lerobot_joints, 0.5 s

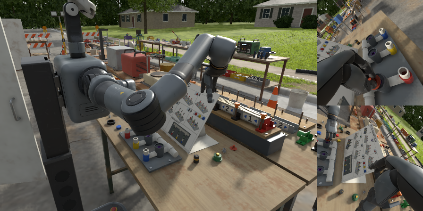R joints -5 90 30 114 118 -80 -27, 462 -364 389, 0 0 -100, 58 81 0, 96, tips 17 -13 122, 29 106 123, 6 107 125, -18 107 121. L joints 11 63 -42 142 59 -59 -13, 354 84 114, 0 1 -100, -21 98 1, 4, tips 17 -35 123, 24 -55 125, 6 -56 125, -13 -42 58. Torso joints 728. Base. Camera -114 -903 665, 49 78 -39, 85 -53 0
{"right_j1.pos": -4.8, "right_j2.pos": 89.7, "right_j3.pos": 29.8, "right_j4.pos": 114.3, "right_j5.pos": 117.9, "right_j6.pos": -80.2, "right_j7.pos": -27.2, "right_grip.pos": 100, "right_thumb_x.pos": 16.9, "right_thumb_y.pos": -12.8, "right_thumb_z.pos": 121.9, "right_index_x.pos": 29.1, "right_index_y.pos": 106.0, "right_index_z.pos": 123.5, "right_middle_x.pos": 5.6, "right_middle_y.pos": 107.1, "right_middle_z.pos": 124.6, "right_ring_x.pos": -18.0, "right_ring_y.pos": 106.9, "right_ring_z.pos": 121.1, "left_j1.pos": 11.0, "left_j2.pos": 63.0, "left_j3.pos": -42.0, "left_j4.pos": 142.4, "left_j5.pos": 59.0, "left_j6.pos": -58.5, "left_j7.pos": -13.5, "left_grip.pos": 4, "left_thumb_x.pos": 16.6, "left_thumb_y.pos": -34.8, "left_thumb_z.pos": 123.3, "left_index_x.pos": 24.2, "left_index_y.pos": -55.0, "left_index_z.pos": 124.6, "left_middle_x.pos": 5.6, "left_middle_y.pos": -55.8, "left_middle_z.pos": 124.8, "left_ring_x.pos": -13.5, "left_ring_y.pos": -42.3, "left_ring_z.pos": 58.0, "t1.pos": 728.3, "forward.pos": 0.0, "left.pos": 0.0, "turn_left.pos": 0.0}

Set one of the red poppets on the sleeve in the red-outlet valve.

{"right_j1.pos": -4.8, "right_j2.pos": 89.7, "right_j3.pos": 29.7, "right_j4.pos": 114.3, "right_j5.pos": 118.0, "right_j6.pos": -80.1, "right_j7.pos": -27.2, "right_grip.pos": 100, "right_thumb_x.pos": 16.8, "right_thumb_y.pos": -12.7, "right_thumb_z.pos": 121.9, "right_index_x.pos": 29.1, "right_index_y.pos": 105.9, "right_index_z.pos": 123.5, "right_middle_x.pos": 5.6, "right_middle_y.pos": 107.0, "right_middle_z.pos": 124.6, "right_ring_x.pos": -18.0, "right_ring_y.pos": 106.8, "right_ring_z.pos": 121.1, "left_j1.pos": 12.1, "left_j2.pos": 61.7, "left_j3.pos": -44.0, "left_j4.pos": 141.2, "left_j5.pos": 59.2, "left_j6.pos": -58.7, "left_j7.pos": -15.9, "left_grip.pos": 0, "left_thumb_x.pos": 16.7, "left_thumb_y.pos": -39.2, "left_thumb_z.pos": 122.1, "left_index_x.pos": 24.2, "left_index_y.pos": -53.5, "left_index_z.pos": 124.1, "left_middle_x.pos": 5.6, "left_middle_y.pos": -52.5, "left_middle_z.pos": 123.3, "left_ring_x.pos": -13.5, "left_ring_y.pos": -42.3, "left_ring_z.pos": 59.0, "t1.pos": 728.3, "forward.pos": 0.0, "left.pos": 0.0, "turn_left.pos": 0.0}
